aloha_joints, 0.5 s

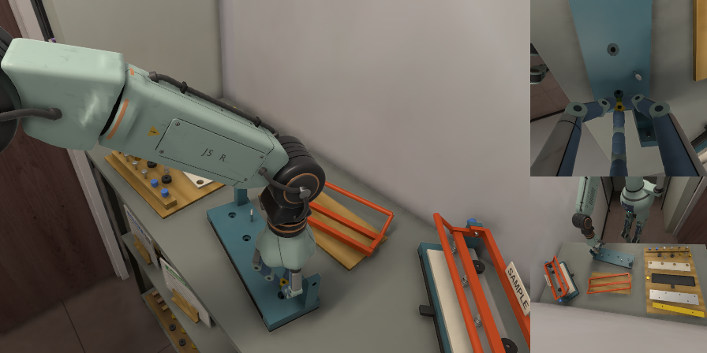R joints -14 51 67 -1 54 29, 613 156 72, 2 2 -100, 97 -25 2, 11, tips 0 -13 146, 13 7 146, -12 7 146. Torso joints 304. Base. Camera 531 -214 614, 9 77 -63, 99 -10 3
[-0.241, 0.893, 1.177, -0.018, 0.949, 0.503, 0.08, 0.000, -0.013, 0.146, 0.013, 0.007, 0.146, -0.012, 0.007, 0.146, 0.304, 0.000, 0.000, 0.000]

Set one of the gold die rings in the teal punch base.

[-0.238, 0.947, 1.157, -0.010, 0.928, 0.487, 0.00, 0.000, -0.004, 0.142, 0.000, 0.000, 0.138, 0.000, 0.002, 0.140, 0.304, 0.000, 0.000, 0.000]
